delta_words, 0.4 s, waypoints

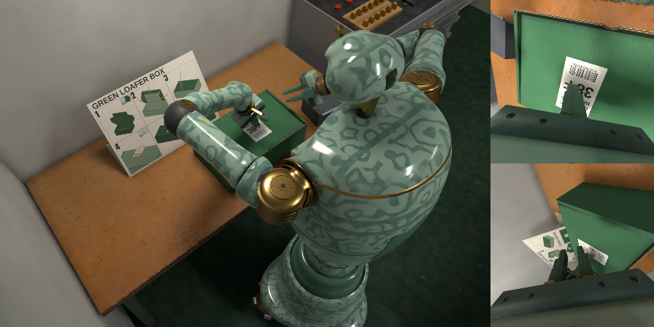R 140 989 958, -81 55 19, 41 78 -48, 19. L 25 1054 887, 29 93 23, -72 37 -60, 0. Base. Camera 1189, -1 83 56, 100 1 0

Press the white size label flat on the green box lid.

R up 1 near 1 tipaway 0 L right 21 down 8 near 24 B500500500
